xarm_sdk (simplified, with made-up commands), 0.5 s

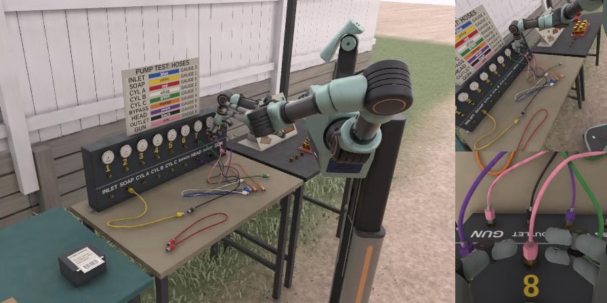R 498 -655 184, 18 -13 -98, 59 80 0, 28, tips 0 -23 129, 12 22 130, -12 22 130. L 351 98 554, 4 -94 -34, -91 11 -40, 126, tips 0 102 126, 12 -103 129, -12 -103 129. Base. Camera 431 1275 981, 0 -91 -42, -100 -2 3
right.set_servo_cartesian([497.8, -654.7, 184.3, 179.8, 12.7, 143.5])
right.set_gripper_position(189)
right.move_thumb(0.0, -23.1, 129.5)
right.move_index(11.5, 22.0, 130.5)
right.move_middle(-11.5, 22.1, 130.4)
left.set_servo_cartesian([351.4, 97.5, 553.6, -130.6, -58.3, -141.8])
left.set_gripper_position(850)
left.move_thumb(0.0, 102.2, 125.6)
left.move_index(11.5, -102.7, 128.6)
left.move_middle(-11.5, -102.7, 128.6)
base.move(0.0, 0.0, 0.0)

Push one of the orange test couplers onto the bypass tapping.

right.set_servo_cartesian([449.9, -596.5, 197.0, 179.3, 12.5, 111.6])
right.move_thumb(0.0, -23.9, 129.7)
right.move_index(11.5, 22.7, 130.5)
right.move_middle(-11.5, 21.9, 130.3)
left.set_servo_cartesian([350.9, 98.2, 553.6, -130.6, -58.3, -141.7])
left.move_thumb(0.0, 101.9, 125.3)
left.move_index(11.5, -102.6, 128.4)
left.move_middle(-11.5, -102.6, 128.4)
base.move(0.1, -0.1, 0.0)
